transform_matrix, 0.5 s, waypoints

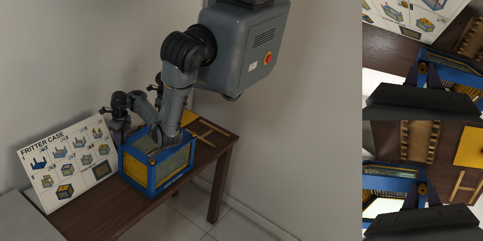R 410 -102 217, 0 0 -100, 30 -95 0, 25. L 410 178 217, 0 0 -100, 13 -99 0, 24. Base. Camera -546 985 1195, 50 -65 -57, -76 -65 7
right matrix: 0.954 0.299 0.001 0.410 0.299 -0.954 0.000 -0.102 0.001 0.001 -1.000 0.217; gripper: 0.025
left matrix: 0.991 0.132 0.001 0.410 0.132 -0.991 -0.002 0.178 0.001 0.002 -1.000 0.217; gripper: 0.024
base: 0.000 0.000 0.000

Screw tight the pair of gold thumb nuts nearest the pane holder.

right matrix: 0.758 -0.653 0.000 0.410 -0.653 -0.758 -0.001 -0.102 0.001 0.001 -1.000 0.217; gripper: 0.015
left matrix: 0.637 -0.771 0.000 0.410 -0.771 -0.637 -0.002 0.179 0.001 0.002 -1.000 0.217; gripper: 0.016
